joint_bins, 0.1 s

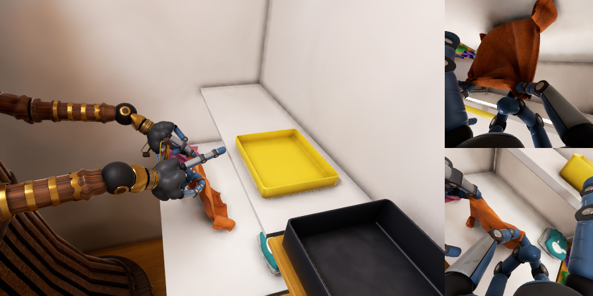R joints 0 -25 -12 105 12 -24 89, 547 -73 1035, 80 28 -53, 15 -95 -27, 1, tips 0 -10 179, 146 0 158, 1 11 178, 26 0 113. L joints -1 -21 -3 101 43 -33 -89, 563 90 1019, 73 -43 -53, -8 71 -69, 1, tips 0 6 176, 139 0 161, -1 -15 181, 26 0 113. Torso joints 737. Camera 395 -660 1615, 30 75 -59, 94 -35 3

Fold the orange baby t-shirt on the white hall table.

130 126 126 129 126 124 129 0 128 128 128 128 128 128 128 128 128 128 128 128 130 126 127 130 122 124 133 0 128 128 128 128 128 128 128 128 128 128 128 128 128
